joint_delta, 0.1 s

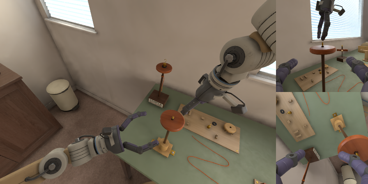R joints 135 41 -115 141 -70 12 78, 317 -263 304, 22 0 -98, -32 94 -7, 64, tips 0 -41 142, 0 40 142. L joints 32 26 -75 101 -5 19 127, 298 -96 254, 8 -99 14, -100 -8 0, 97, tips 0 57 146, 0 -57 147. Torso joints 525. Base. Head -12 46. Camera 97 -17 655, 68 -14 -72, -21 -98 0

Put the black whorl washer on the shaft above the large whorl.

R473595434452478462239481t500511490i500489489 L509458496476499481498494t500496500i500505501 B500500500
